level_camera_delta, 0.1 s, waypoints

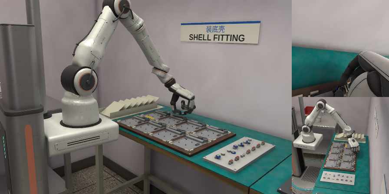R 216 430 1400, 1 100 0, 100 -1 0, 3, tips 24 47 155, 26 82 157, 9 62 96, -14 58 86, -30 57 78. Base. Camera 456, 0 23 97, 100 -2 0

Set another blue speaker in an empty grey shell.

R503496496500523500497t502510496i502491496m500501496r500501496l500501496 B500500500
